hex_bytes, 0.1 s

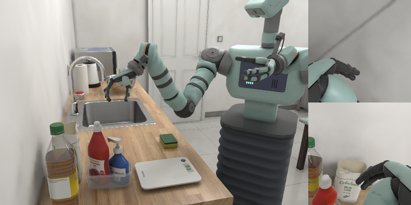R -128 250 838, -6 86 -50, -99 1 12, 50, tips 13 8 105, 18 70 105, 3 70 105. L 259 117 727, -100 -7 3, 5 -31 95, 81, tips 13 10 103, 18 -89 104, 3 -89 105. Camera 543, 0 30 95, 100 0 0

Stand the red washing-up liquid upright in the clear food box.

done
